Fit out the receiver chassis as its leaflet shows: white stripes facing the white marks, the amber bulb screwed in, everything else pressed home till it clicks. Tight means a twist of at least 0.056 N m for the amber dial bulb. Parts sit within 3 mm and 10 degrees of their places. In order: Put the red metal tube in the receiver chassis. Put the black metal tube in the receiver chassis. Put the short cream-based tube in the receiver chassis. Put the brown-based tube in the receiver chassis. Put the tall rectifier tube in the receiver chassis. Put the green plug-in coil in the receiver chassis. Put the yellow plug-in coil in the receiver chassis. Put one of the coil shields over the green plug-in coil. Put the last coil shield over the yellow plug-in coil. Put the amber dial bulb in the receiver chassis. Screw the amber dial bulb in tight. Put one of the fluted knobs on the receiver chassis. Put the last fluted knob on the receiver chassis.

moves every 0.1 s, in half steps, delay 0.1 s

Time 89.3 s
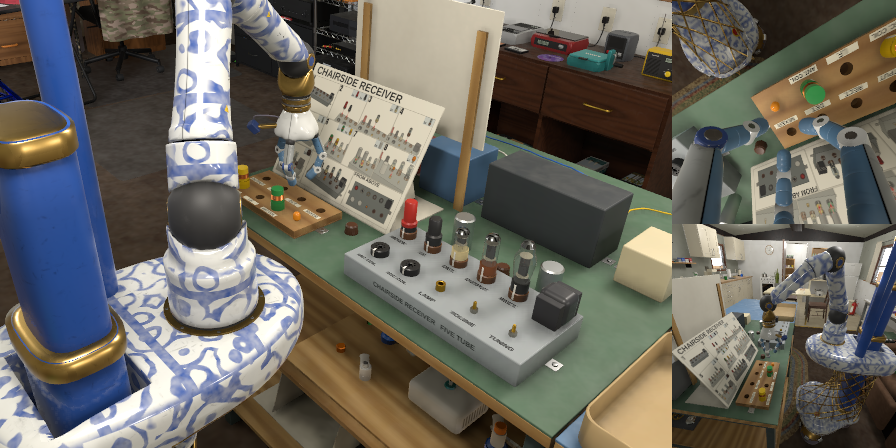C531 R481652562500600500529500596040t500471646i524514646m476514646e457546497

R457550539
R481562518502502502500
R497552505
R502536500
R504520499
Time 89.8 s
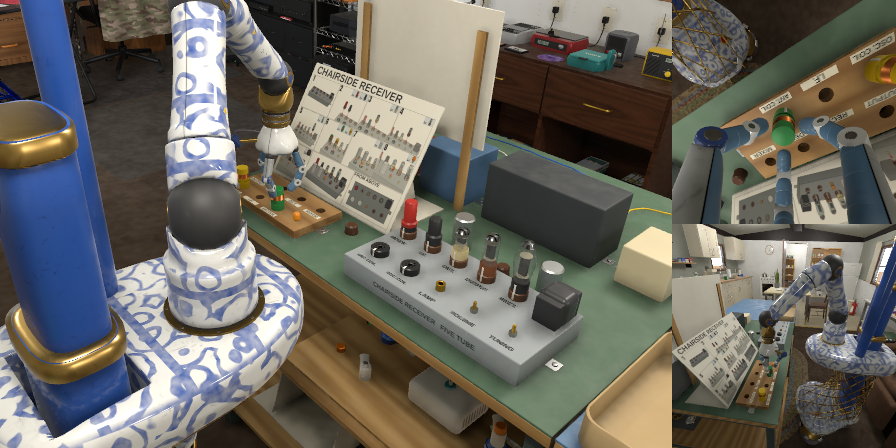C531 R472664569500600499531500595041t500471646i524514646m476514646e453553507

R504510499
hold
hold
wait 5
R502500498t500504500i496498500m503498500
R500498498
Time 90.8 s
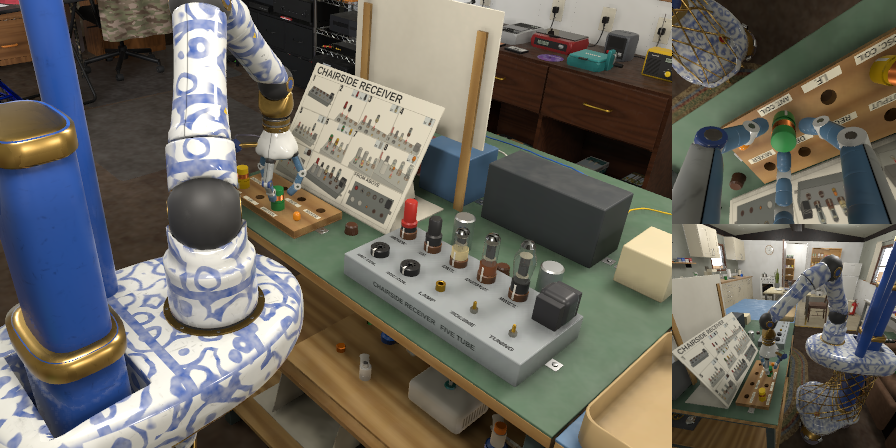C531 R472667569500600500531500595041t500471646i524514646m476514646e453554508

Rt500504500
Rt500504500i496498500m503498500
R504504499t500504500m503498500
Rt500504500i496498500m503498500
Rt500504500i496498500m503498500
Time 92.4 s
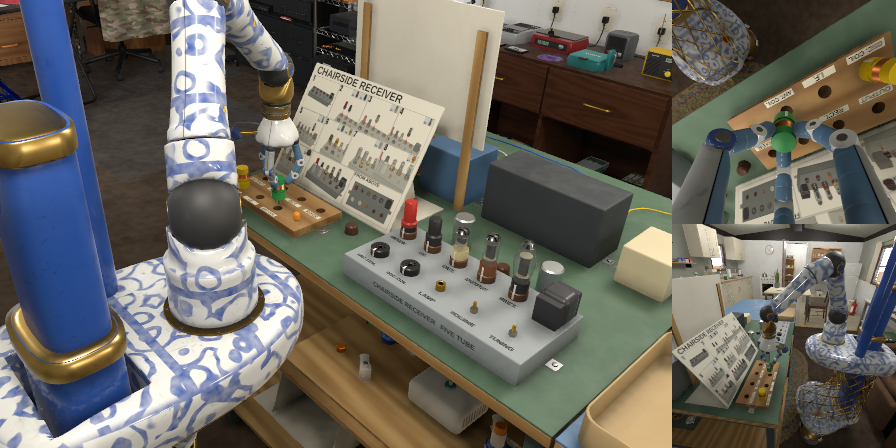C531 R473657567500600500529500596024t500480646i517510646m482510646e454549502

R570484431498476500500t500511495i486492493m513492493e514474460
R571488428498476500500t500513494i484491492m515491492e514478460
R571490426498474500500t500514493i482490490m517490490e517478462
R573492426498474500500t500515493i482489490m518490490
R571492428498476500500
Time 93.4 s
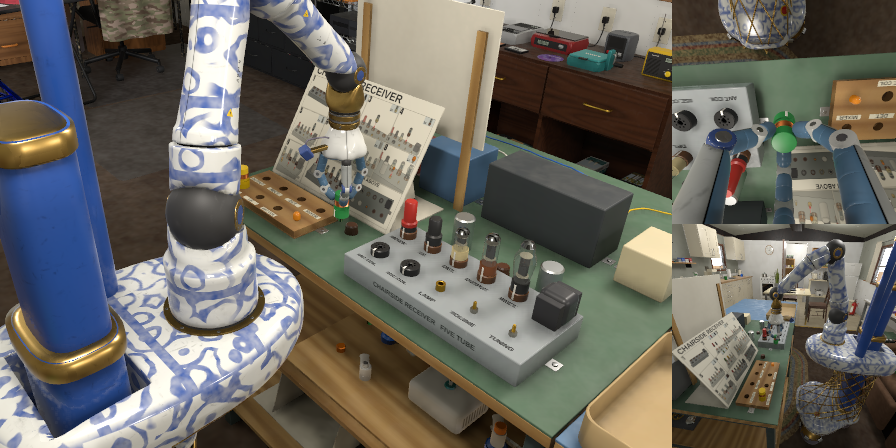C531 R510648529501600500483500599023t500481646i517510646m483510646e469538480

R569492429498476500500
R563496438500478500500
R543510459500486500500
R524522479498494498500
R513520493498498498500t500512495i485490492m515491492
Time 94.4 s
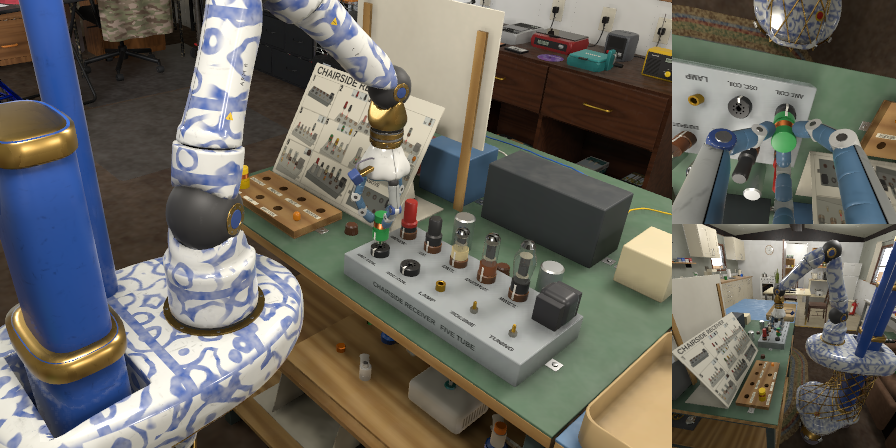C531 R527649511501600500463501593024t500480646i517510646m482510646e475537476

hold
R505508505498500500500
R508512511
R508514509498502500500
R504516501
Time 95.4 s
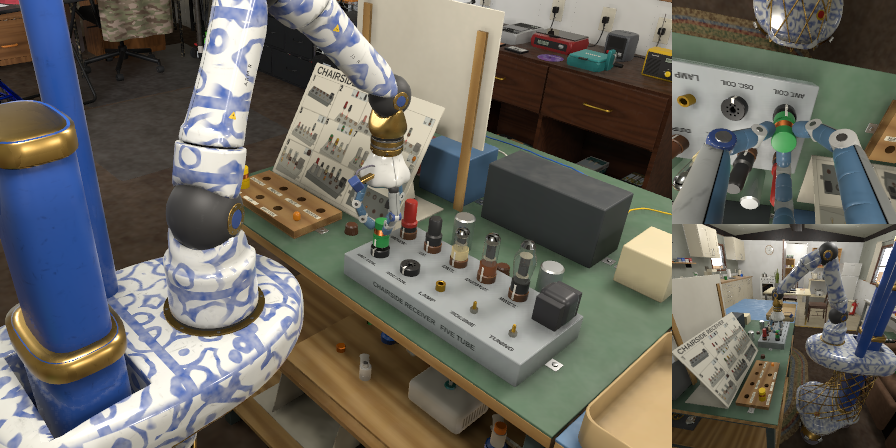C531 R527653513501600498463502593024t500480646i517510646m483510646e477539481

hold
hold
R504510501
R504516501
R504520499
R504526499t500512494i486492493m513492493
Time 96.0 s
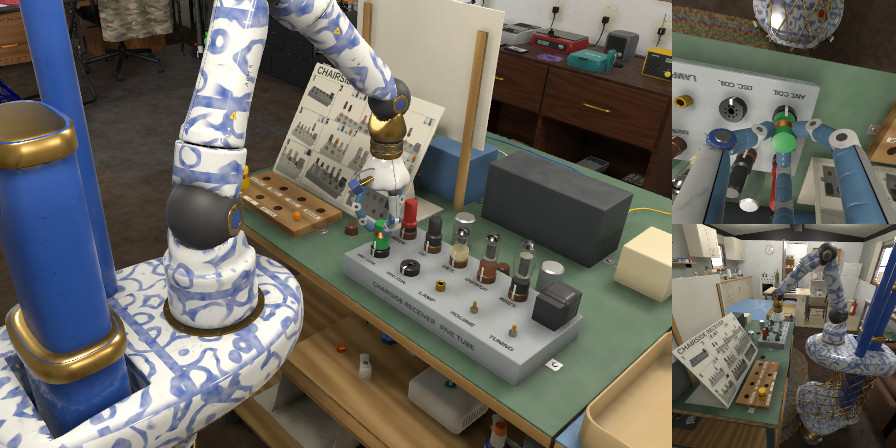C531 R528655513502600498464502593023t500480646i517509646m483510645e477540482

R504526501t500513494i483491491m516491492
Rt500515493i481490490m517490491
R504516501
R504508501
R504500501
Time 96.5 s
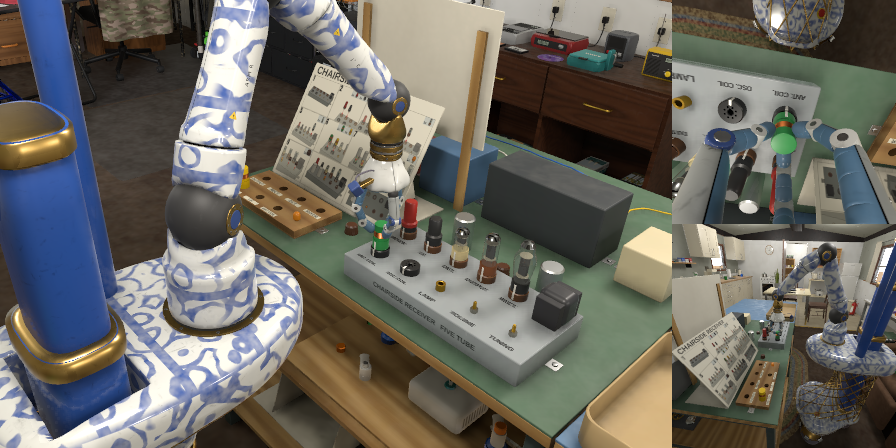C531 R527656512502600498464502593023t500481645i517509645m483509644e478540482

R504494501
R504494501
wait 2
R504500501t500508497i490494496m509495496
R504502501t500500499i499500500m501500500
R504500501t500499500i501501500m499500500
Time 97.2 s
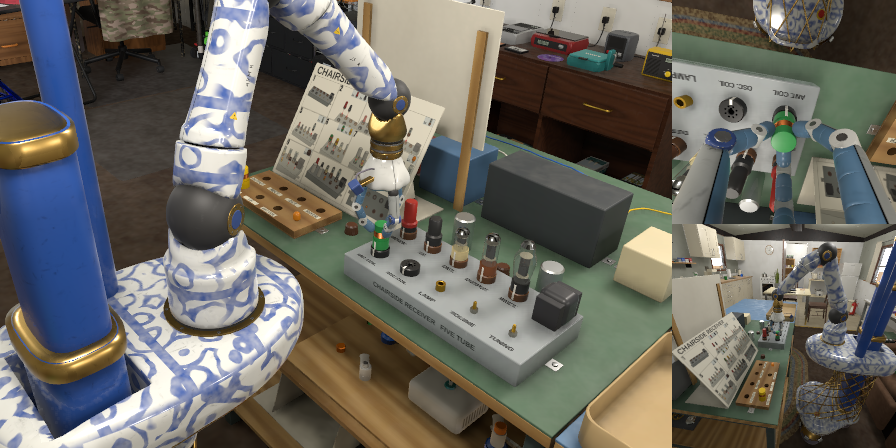C531 R527655513501600498464502593024t500480646i518509646m483510646e477540482

R504496499t500499500m499501500
R504480499t500499499i501501499m498501499
R499464506t500498499i502501499m498501499
R479468527t500494500i505503500m495503500
R457484550500500502500
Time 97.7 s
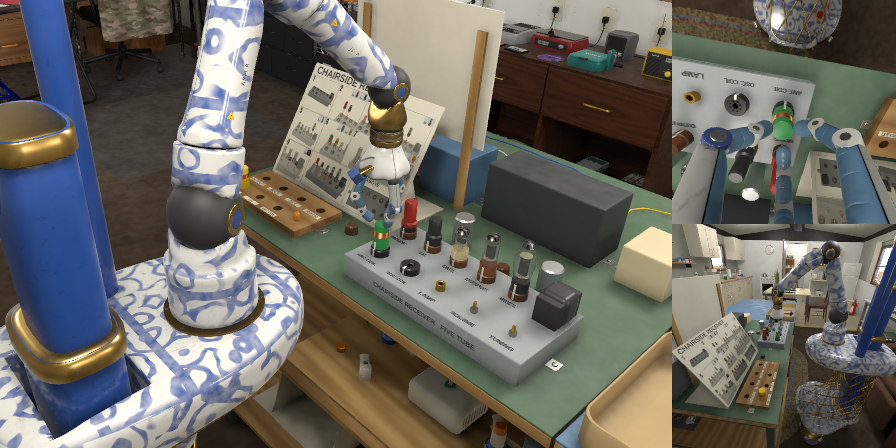C531 R526649514502600499464502593030t500477646i520511646m480511645e475538479

R444500565m496502501
R439510572
R437516574m499501501
R435516572
R435514572e466508531
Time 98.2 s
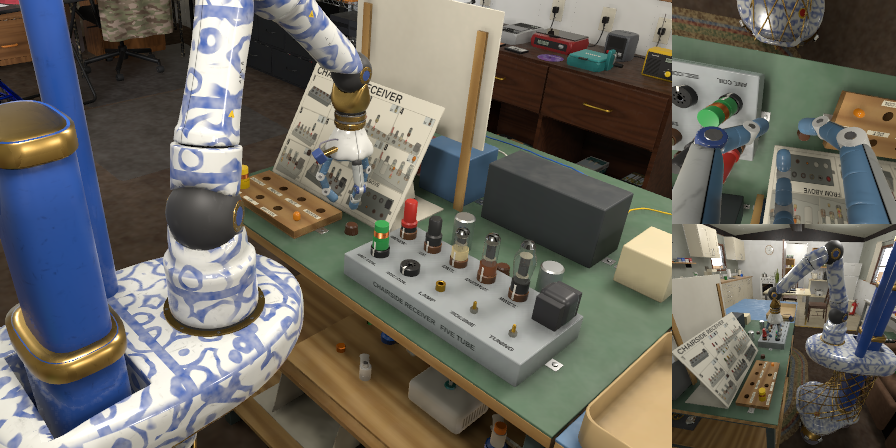C531 R509649532501600498464502593040t500472646i524514646m476514646e470539481

R435514572e464512536
R437516572i501501500e466514535
R437516572e467518537
R437516572e465520540
R437514572e466522542
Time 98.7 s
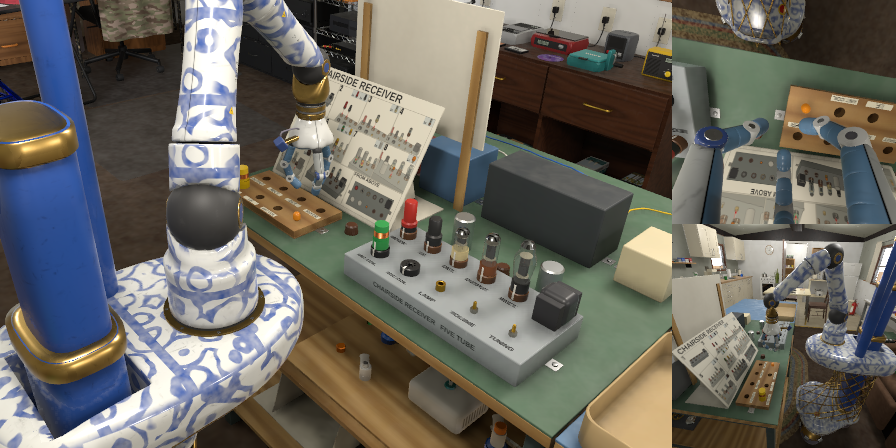C531 R490652552501600498464502593041t500472646i525514646m475514647e463543492

R437514572502500502500e464526542
R437516572
R437516572
R435514572
R437514570
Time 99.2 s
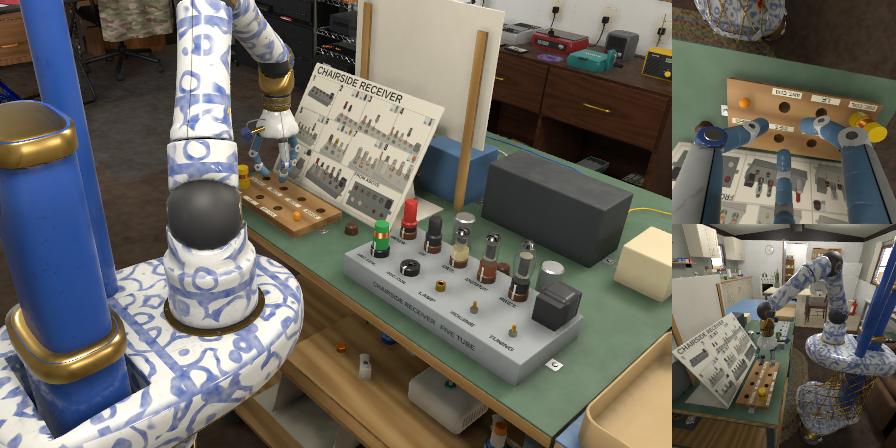C531 R471656572500600498464502593041t500472646i525514646m475514647e456550503

R437514570
R437514572
R441516569
R452526555e461558541
R465536540504500501500
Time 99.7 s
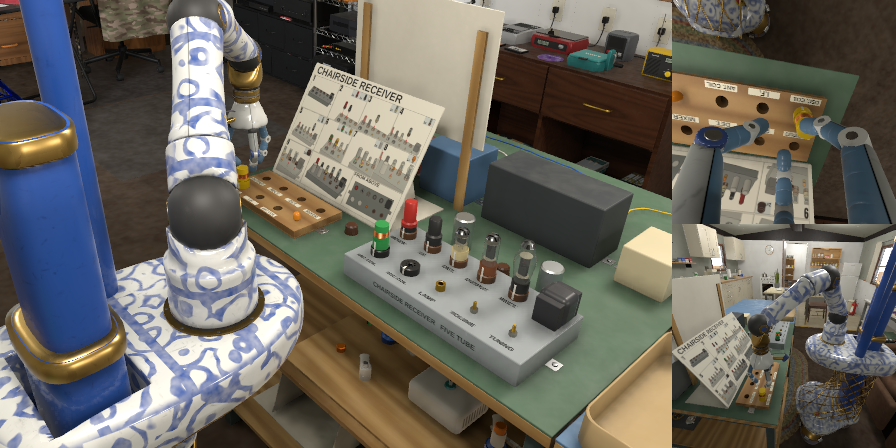C531 R452659591500600498463502593041t500472646i525514646m475514647e449563515

R484536522
R499532506
R504520499
hold
hold
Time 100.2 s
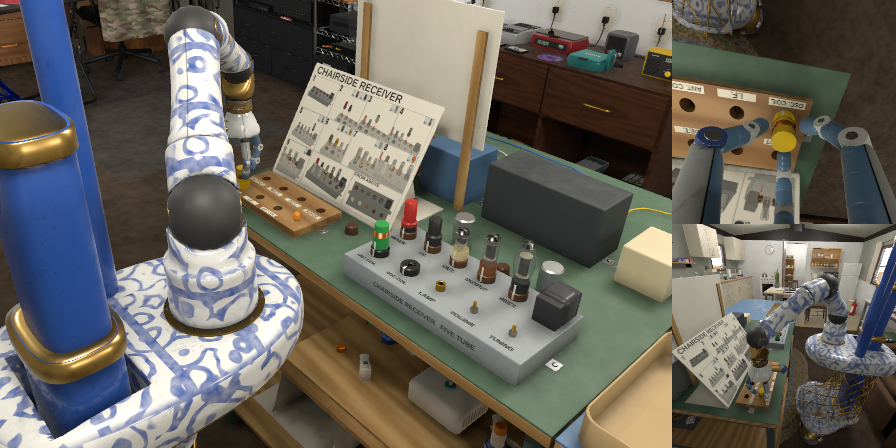C531 R448666595500600500464500593041t500472646i525514646m475514647e446570520

R504502499
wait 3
R504500497t500504500i497498500m504498500
R504498497
R504502497t500504500i497498500m505497500
Rt500504501i497498501m505497500
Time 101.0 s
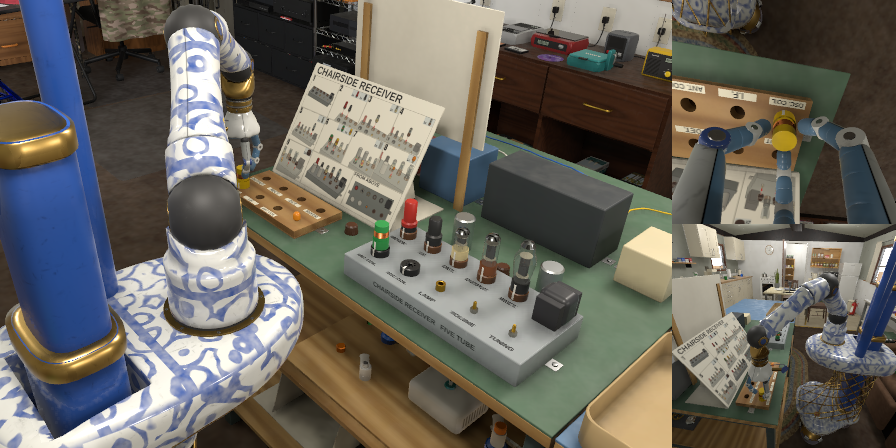C531 R448666595500600500463500593036t500475646i523513646m478513647e447569520

Rt500504501i497498501m505497500
Rt500505500i496498500m505497500
Rt500506500i495497500m505497500
Rt500502499i498499499m502499499
Rt500508496i490494495m509495495
R502504500t500513493i483490490m517490490
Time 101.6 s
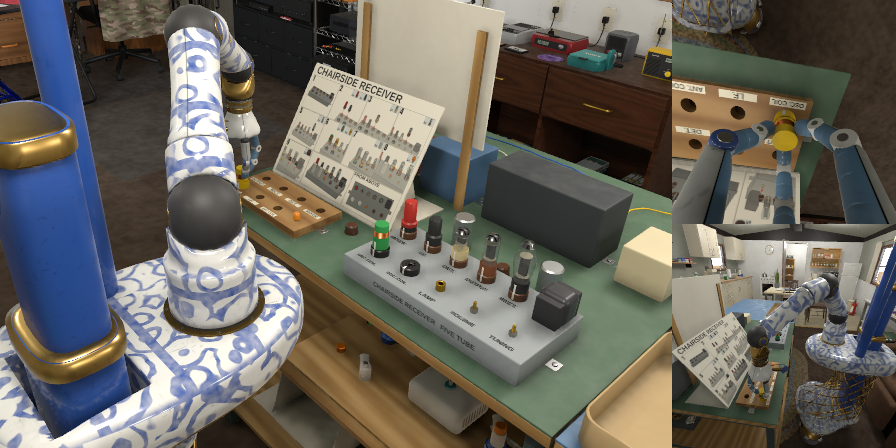C531 R448666595500600500463500593026t500480647i520511647m483510647e447569520

Rt500517492i479488488m521488487
R502500500
R504488499
R505474497
R512456489
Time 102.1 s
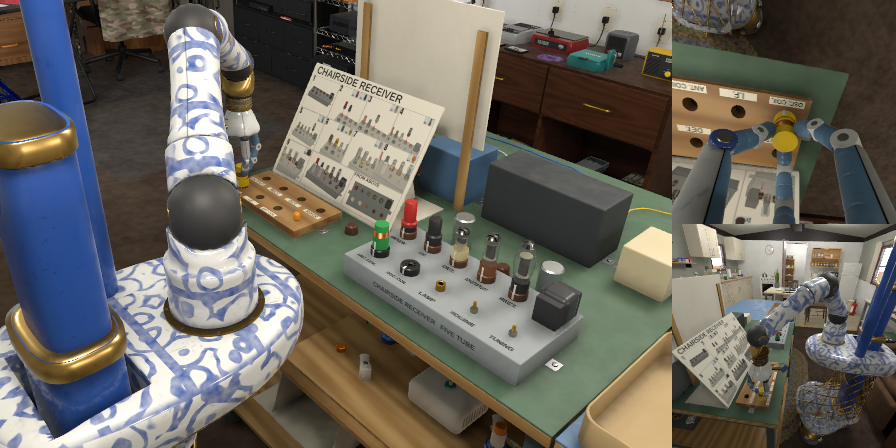C531 R448665595500600500463500593023t500481646i518511646m484509646e447569519

R522442479
R544450454498504500500
R564468434498506500500
R574478424498506500500
R576480421500506500500e509456453
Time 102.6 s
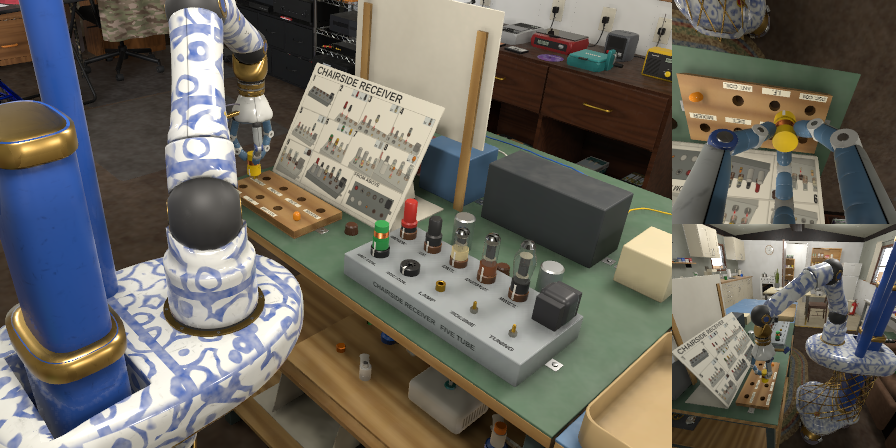C531 R459652583500600500466500594023t500481646i518511646m484509646e451557510

R576482421498506500500
R576480421498506500500
R576482423498506498500
R578482421498506498500
R576482421498506500500
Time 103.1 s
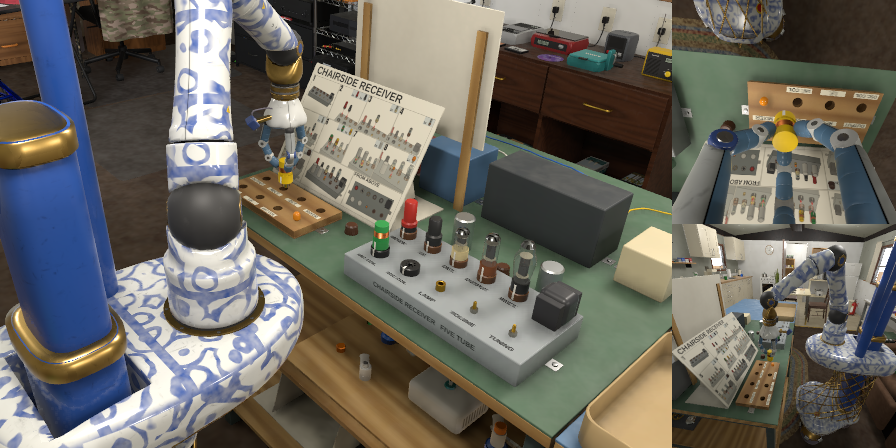C531 R479646562500600501471500596023t500481646i518511646m484509646e458545495

R576482421498506500500
R576482421498506500500
R574482424498506500500
R578482423498506498500
R576484423498506498500
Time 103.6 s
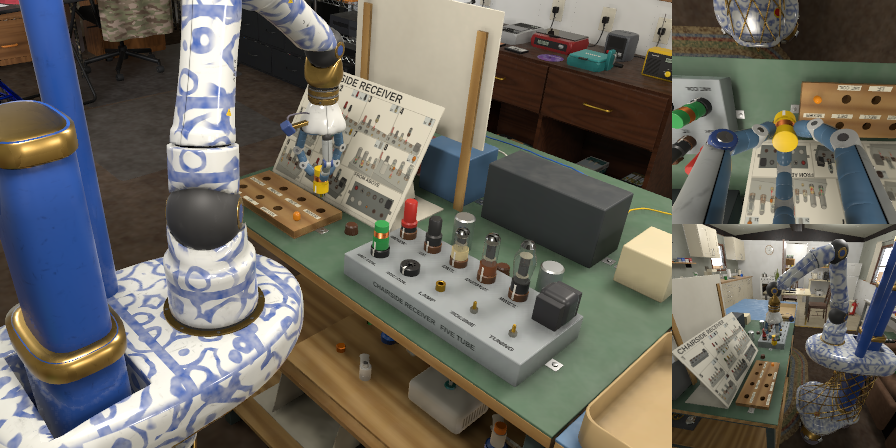C531 R497641543500600501477499597023t500481646i518511646m484509646e465538481

R574484424498506500500
R575482426498506500500
R576482423498506500500
R576484423498506500500
R576484423498506500500
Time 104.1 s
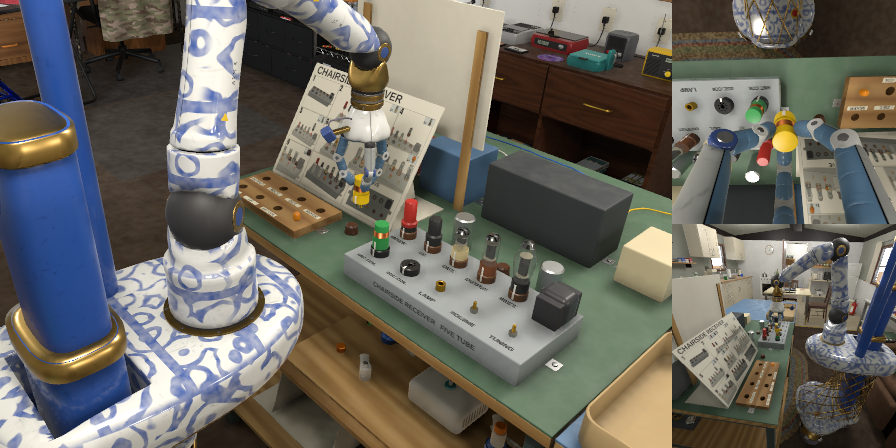C531 R519635519500600500483500598023t500481646i518511646m484509646e469535471

R577484425498506498500
R577494425498506498500e502498489
R570514431500506500500e507502503
R549550451
R529578474498504498500
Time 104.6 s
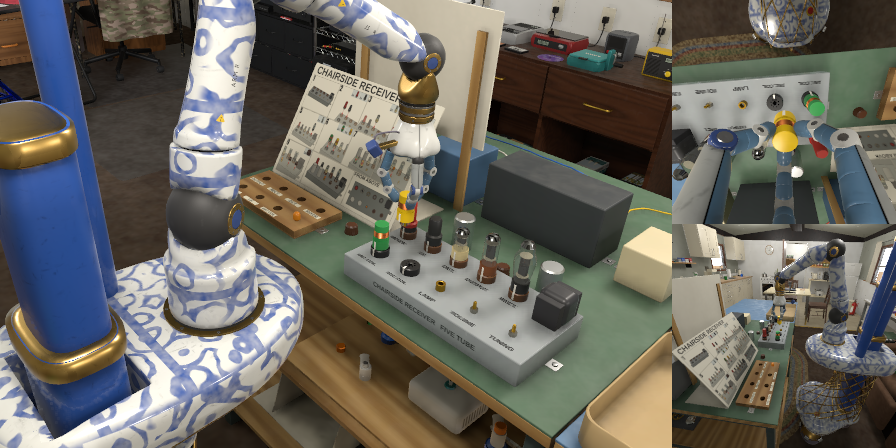C531 R539634500500600501488499599023t500481646i518511646m484509646e474536471

R514574491498502498500
R505556497
R502532500
R504514501
R504506501
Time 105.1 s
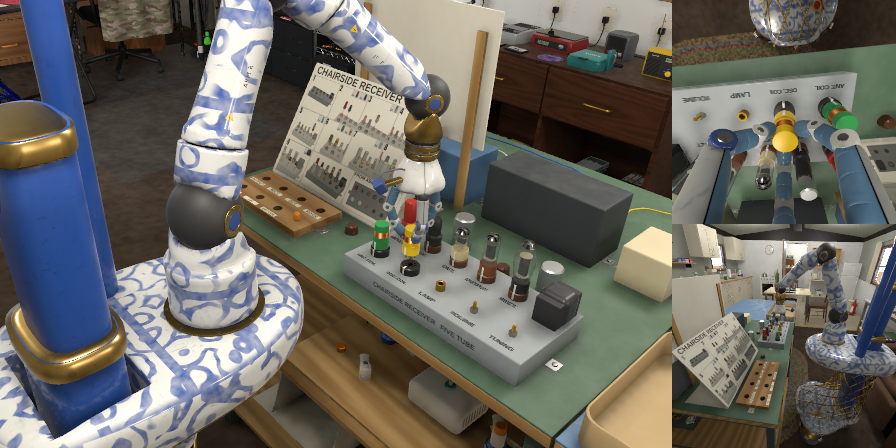C531 R541648497501600500489500599023t500481646i518511646m484509646e480540478

hold
hold
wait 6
R508510500500502502500
R510518500499502504500
R510518500
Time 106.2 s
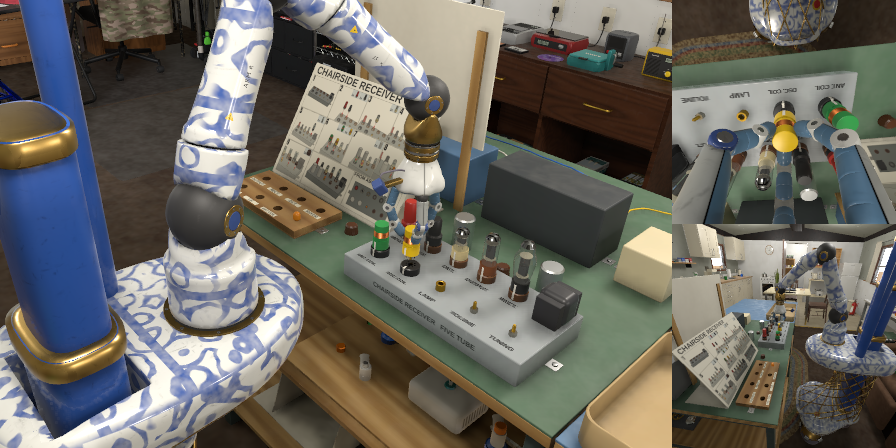C531 R541649497500600500489500599023t500481646i518511646m484509646e481540479

R506516501
R504516499
R504516501i479489489
R504516501
R504514499
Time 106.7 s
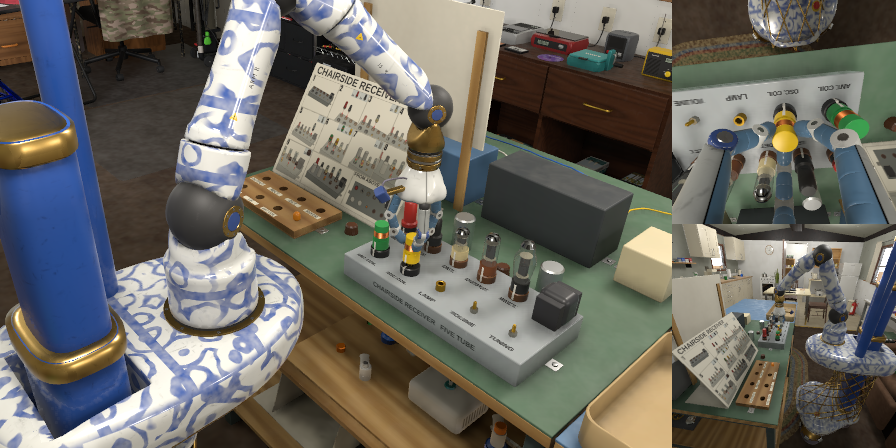C531 R541653497499600499490501599023t500481646i518511646m484509646e484542482

R504510499
hold
hold
R504510499
R506518499
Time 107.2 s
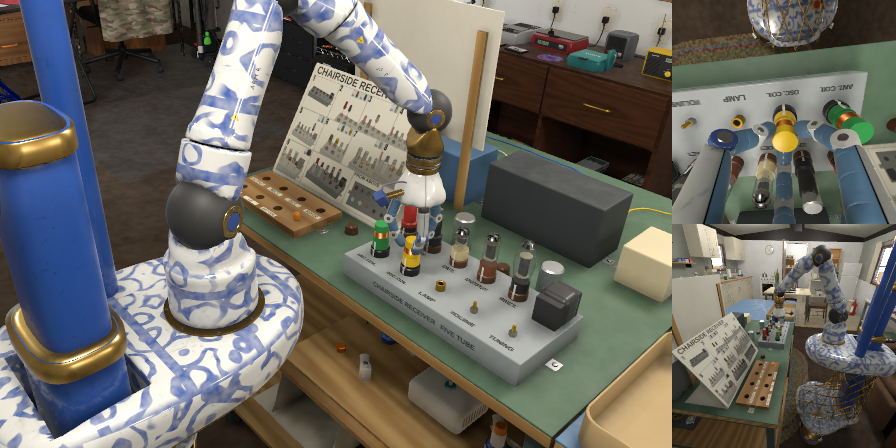C531 R541655497499600499490501599023t500481646i518511646m484509646e484542482

R506520501
R504526501
R504526501
R504524501
R506518501
R506510501
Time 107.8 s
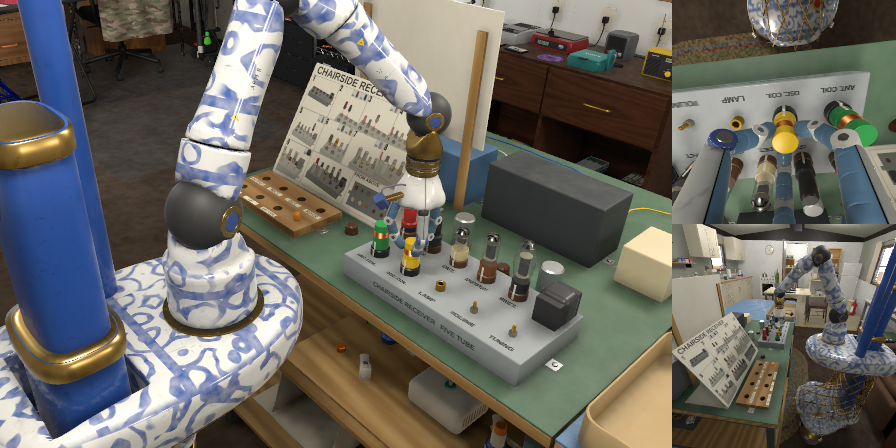C531 R541656497499600499490501599022t500482646i518511646m485509645e485542483

R506502501
R506496501
R506496501
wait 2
R506500501t500508496i489494495m510494495
R506502501t500500499i499500500m501500500
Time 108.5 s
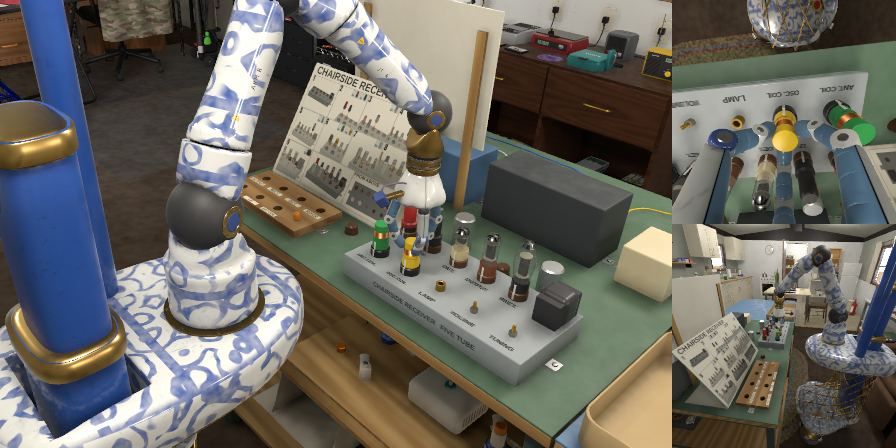C531 R541655497499600499490501599024t500481646i519511647m484509646e484542482

Rt500499500i501500500m499500500
R506496499t500499500i501501500m499501500
R506478501t500499500i501501500m498501500
R510462508t500498500i501501500m498501500e464482483
R529466533t500492500i506504499m492505500e479496506
R551480561t500487500i511506499m487507500e502514532
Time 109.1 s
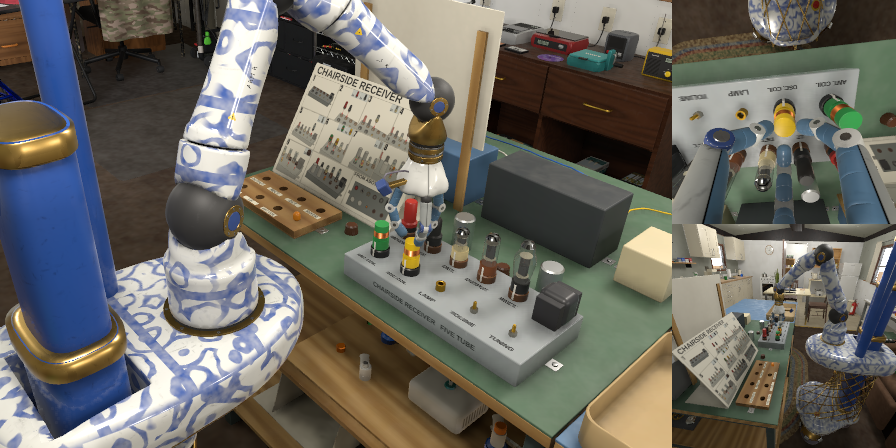C531 R543648499500600499490500599030t500477647i522513647m482511646e482541481

R565496577t500486500i511506499m487508500e515526546
R568506582i507504500m491505500e523534551
R570508584502500498500e524540550
R570508586e526544548
R570508584e530548545
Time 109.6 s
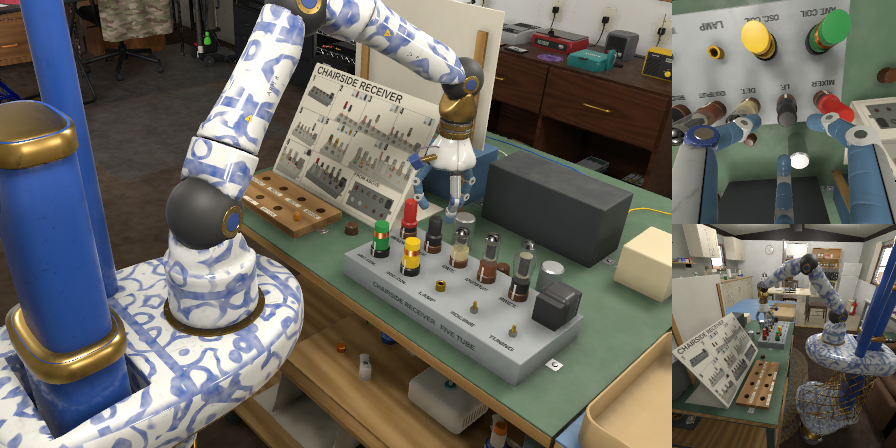C531 R559647521499600499489501599059t500462647i533519647m468519647e492552494

R570512584e531554543
R564530573e530558539
R551546559
R531552534
R515548511504502497500
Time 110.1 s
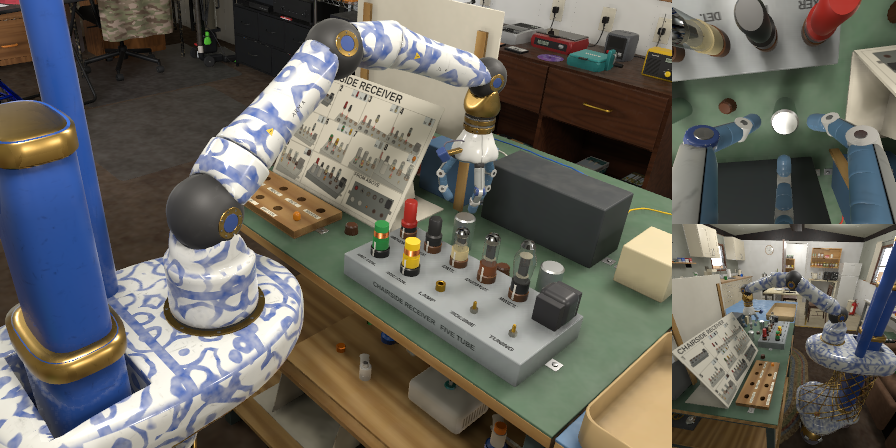C531 R573654540499600498489501599060t500462647i533519647m468519647e506571505

R507530503
R504512501
hold
R504504501
hold
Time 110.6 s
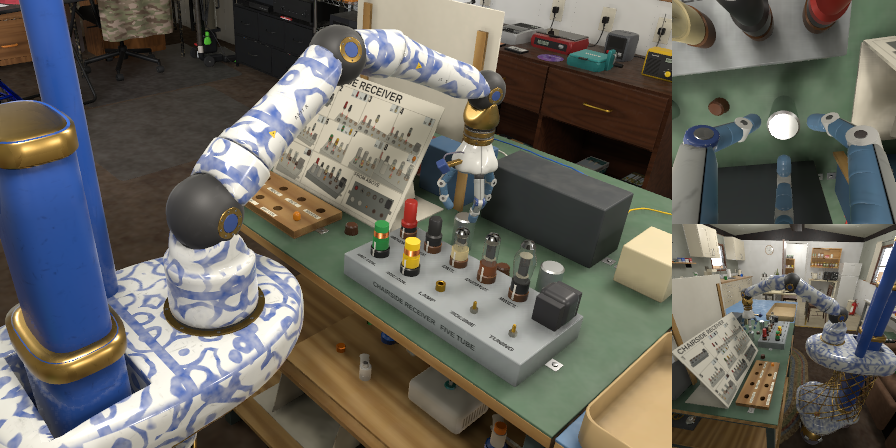C531 R574658541500600500490500600060t500462647i533519647m468519647e507574506

hold
hold
R504520499
R502536498
R502538500
R502532500
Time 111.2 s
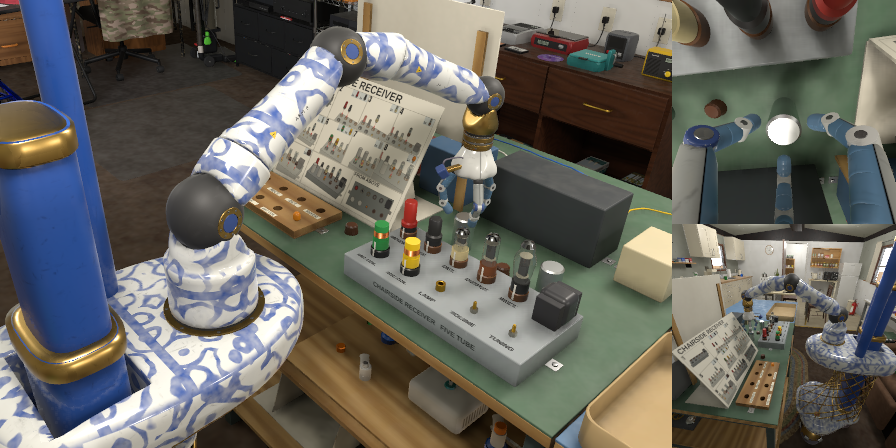C531 R574662540500600500490500599060t500462647i533519647m468519647e508575507

R504520499
hold
R504504501
hold
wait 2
R504500501t500505500i496497500m504498500
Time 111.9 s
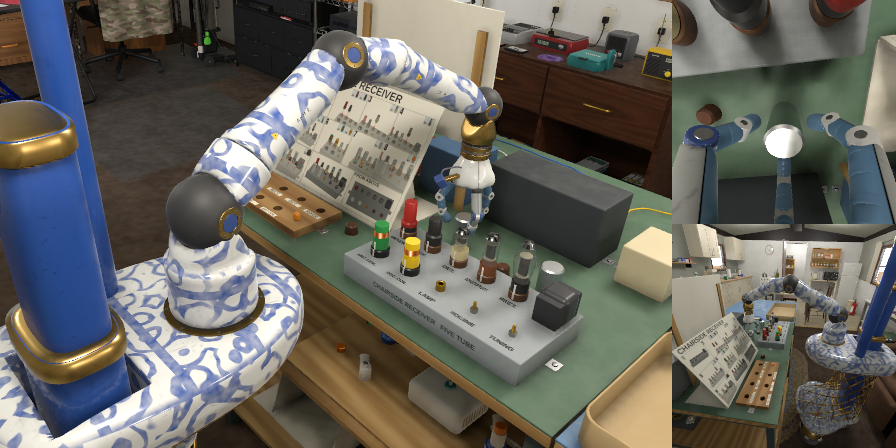C531 R574666540500600500490500600060t500462647i533519647m468519647e508576507

hold
Rt500505500i496498500m504497500
R504506501t500505500i496498500m504497500
Rt500505500i496498500m504498500
Rt500505500i496498500m504498500
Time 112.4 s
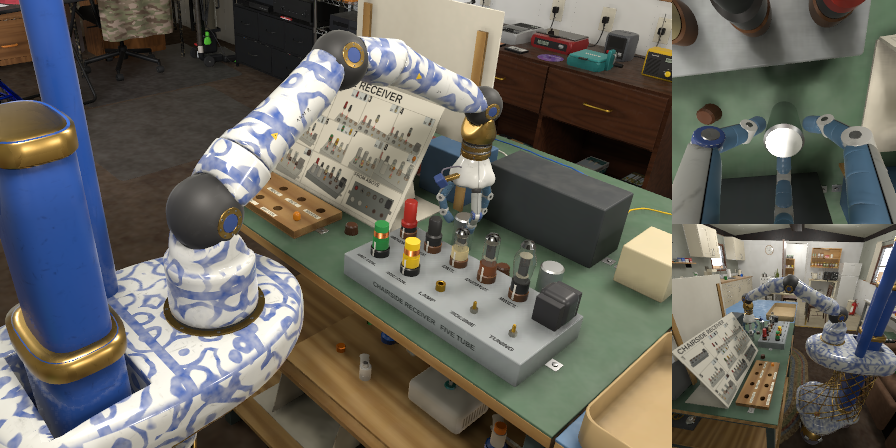C531 R574666540500600500490500600047t500469647i528516647m473516646e508576507

Rt500505500i496498500m504498500
Rt500501500i499500500m504498500
Rt500499500m501499500
Rt500507497i492495497m507496497
Rt500514495i484490493m514492494
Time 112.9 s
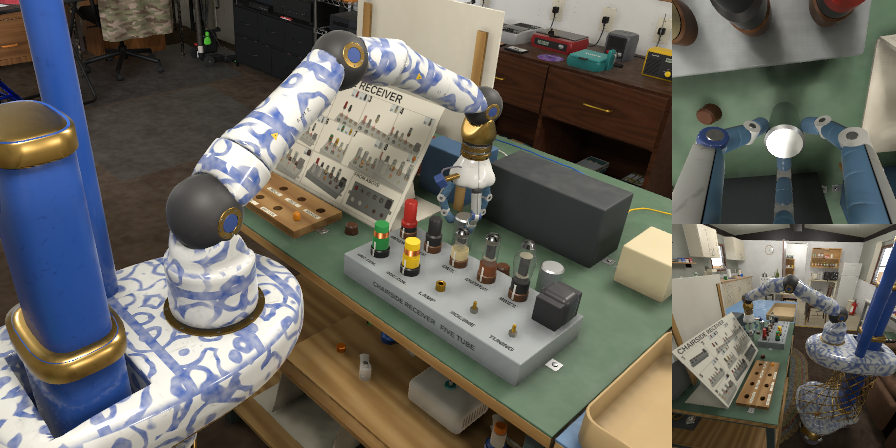C531 R574666540500600500490500600042t500471647i526515647m476514647e508576507

R504502499m514492494
R504492499t500514495i483489493m515491493
R504478501t500512496i486491494m513492494
R502458502
R502438502
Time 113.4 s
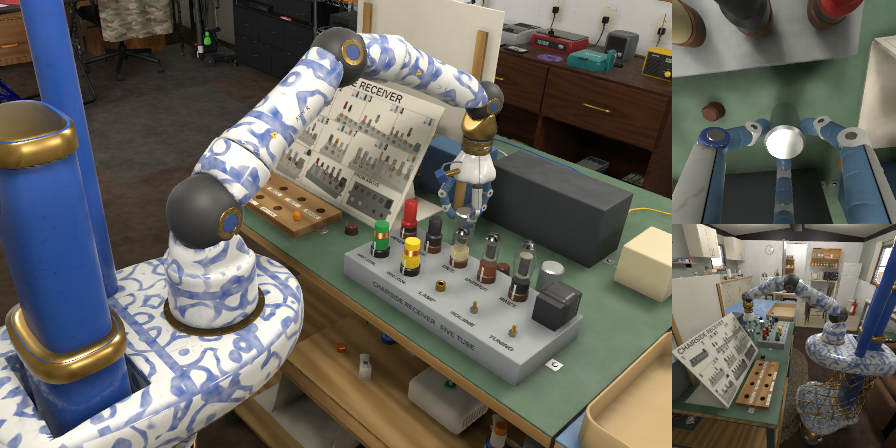C531 R574662540500600500490500600038t500474646i524515646m477513646e508575507

R504420501
R506412501t500513495i485490493m514492494e470464494
R500410498t500514494i483489492m516491492
R488412492498498502500t500516493i481487491m518490491
R465430477498496502500t500517493i480487490m519489491
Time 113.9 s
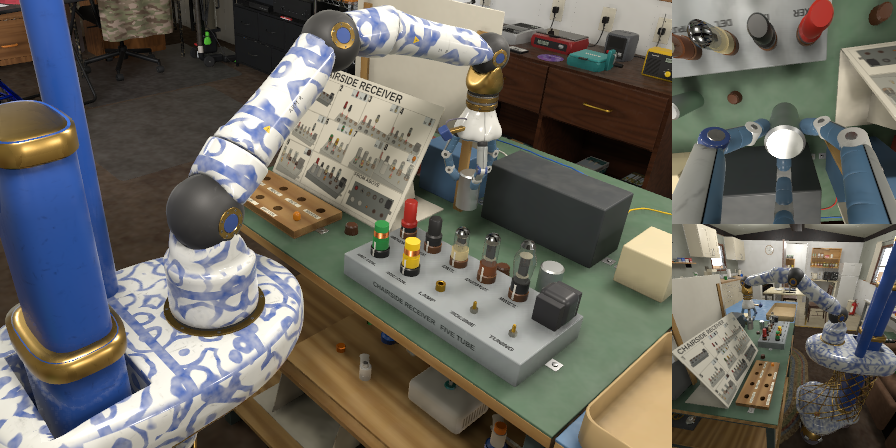C531 R572638540501600500490500599038t500474646i524515646m477513646e504567503

R442454465500496500500
R426478458500494500500
R421494451498494502500
R421502451498494502500e412434450
R417502452498494502500
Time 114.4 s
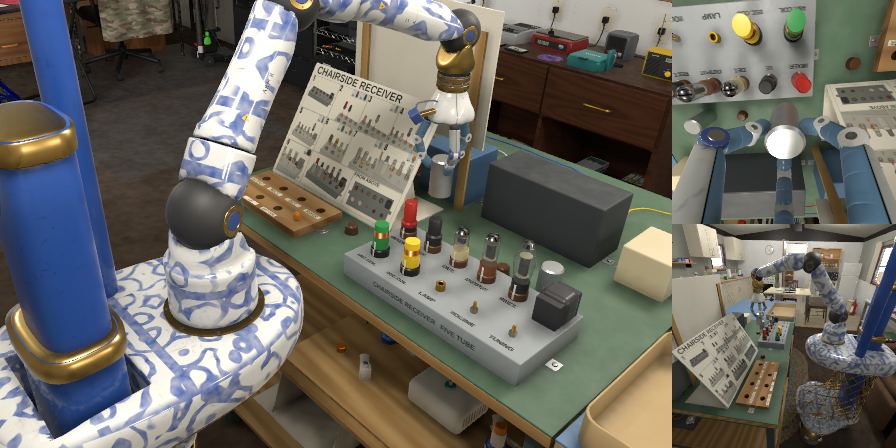C531 R556629530501600501486500599038t500474646i524515646m478513646e489549493

R416502450498494502500
R420502449498494500500
R423506452498494500500
R430514459498494502500
R458526474
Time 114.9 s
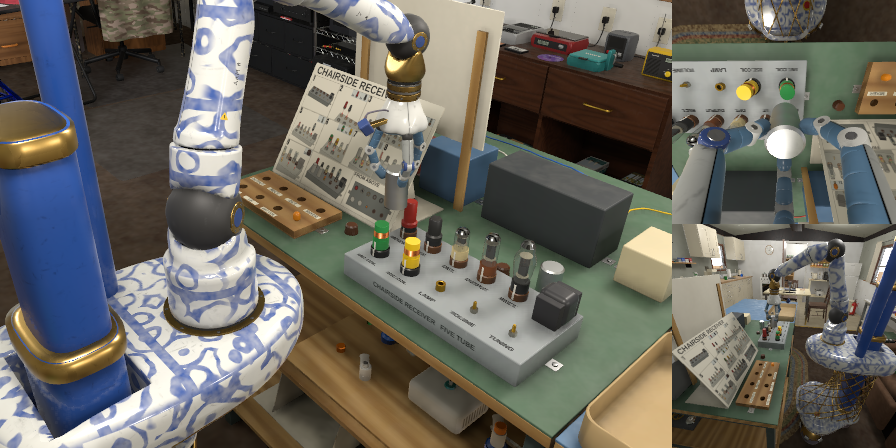C531 R533629516502600501480499598038t500474646i524515646m478513646e472536474

R486536491498498502500
R500528500t500514495i483488492m515491493
Rt500511496i486490494m512492495
hold
Rm512493495
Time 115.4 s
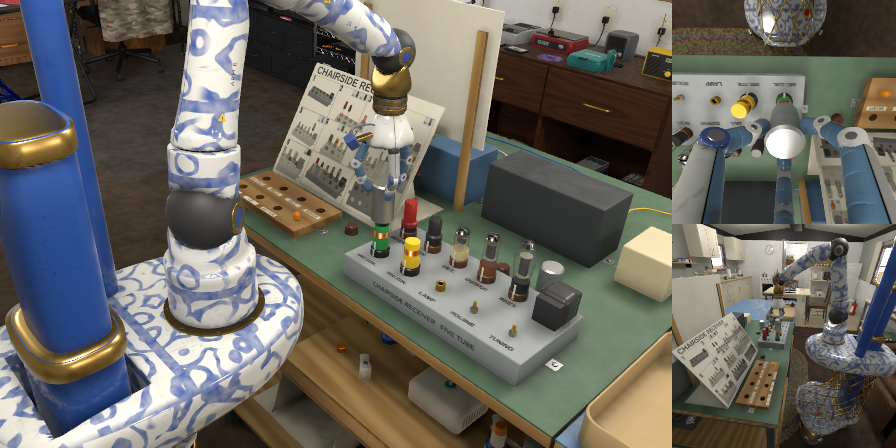C531 R527634512501600500478500598038t500474646i525514646m477513646e471535470

hold
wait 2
R509512502498500502500
R509520502
R509524502498500502500
R504526499
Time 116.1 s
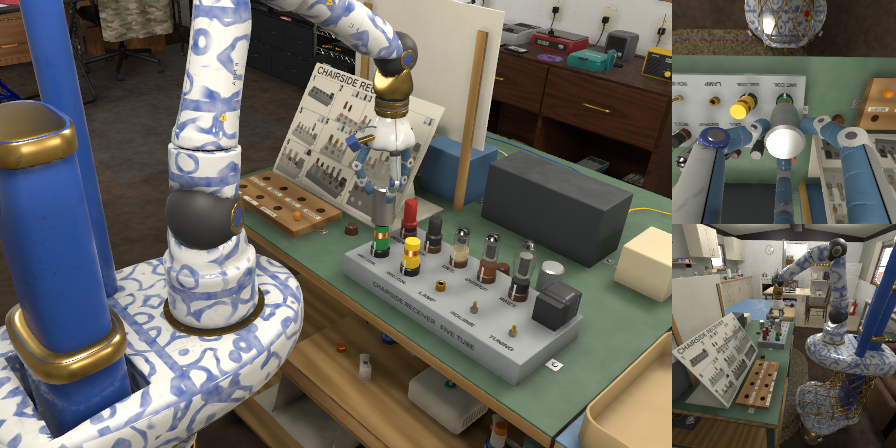C531 R528635512500600500478500598038t500474646i525514646m477513646e472536472

R504534499
R504540501
R504544501
R504542501t500513495i485490493m513492494
R504540499t500514494i483489492m515491493
